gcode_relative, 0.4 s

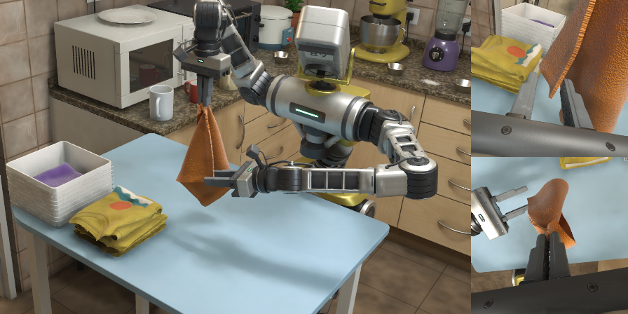R 448 -101 352, 0 0 -100, 14 -99 0, 4. L 470 -46 165, 25 -94 -24, -97 -25 1, 30. Base. Camera 1507 774 906, -72 -52 -46, -61 79 6

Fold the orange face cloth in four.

T1 G91 G1 X0.0 Y0.0 Z0.0 A0.0 B0.0 C0.0 S3.7
T2 G91 G1 X0.8 Y-7.4 Z-1.7
